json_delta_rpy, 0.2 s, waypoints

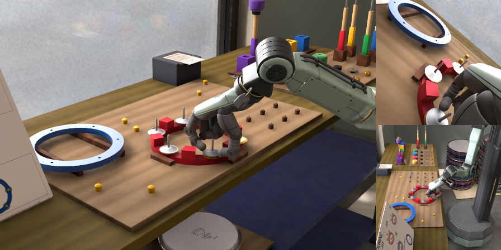R 467 325 811, 0 0 -100, 100 0 0, 20, tips 23 29 129, 23 83 130, 8 54 78, -14 50 70. Camera -97 1175 1320, 55 -74 -40, -80 -60 1

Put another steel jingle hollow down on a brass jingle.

{"arm": {"position": {"x": 0.1, "y": 0.1, "z": -0.2}, "grip": 0.15, "thumb": {"thumb_x": 0.5, "thumb_y": 0.5, "thumb_z": -0.5}, "index": {"index_x": 0.0, "index_y": -1.5, "index_z": -0.5}, "middle": {"middle_x": 0.0, "middle_y": 0.1, "middle_z": 0.0}, "ring": {"ring_x": 0.0, "ring_y": 0.1, "ring_z": 0.0}}}
